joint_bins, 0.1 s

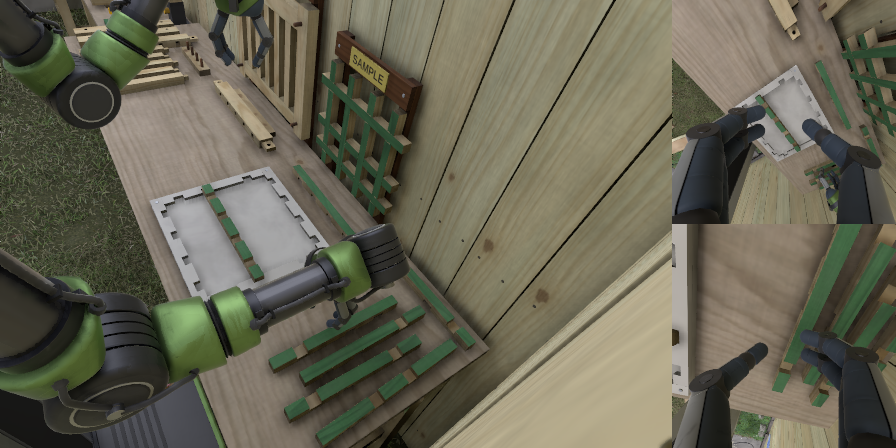R joints 1 6 86 38 -107 71, 474 -163 74, 0 0 -100, 41 -91 0, 35, tips 0 -26 145, 12 26 147, -12 26 146. L joints 17 17 119 34 -107 143, 531 301 343, 0 0 -100, 78 -62 0, 40, tips 0 29 145, 12 -28 147, -12 -28 147. Torso joints 752. Base. Camera 228 -459 721, 43 53 -73, 84 -53 11

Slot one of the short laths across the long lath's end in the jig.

140 129 126 130 134 134 71 128 128 128 128 128 128 128 128 128 128 128 128 128 128 128 82 128 128 128 128 128 128 128 128 128 128 128 128 128
